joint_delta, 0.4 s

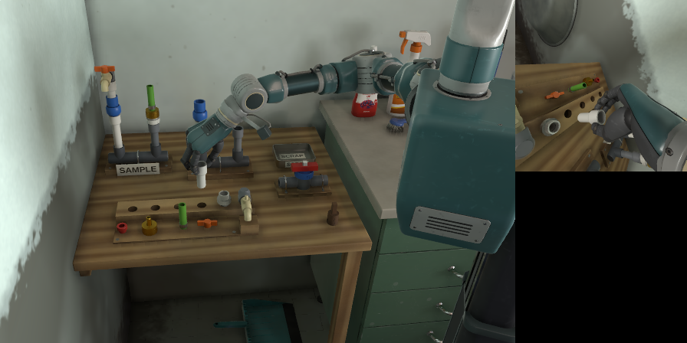R joints 56 61 -66 105 65 -47 -19, 574 -209 140, 29 -20 -94, 56 83 0, 23, tips 15 26 124, 24 64 125, 6 65 125, -10 41 57, -22 41 52. Torso joints 741. Base. Camera 131 734 793, 25 -80 -54, -95 -32 3

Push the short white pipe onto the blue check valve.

R589534529441650430380485t502518495i498491497m500490496r500501499l500500500 B500500500
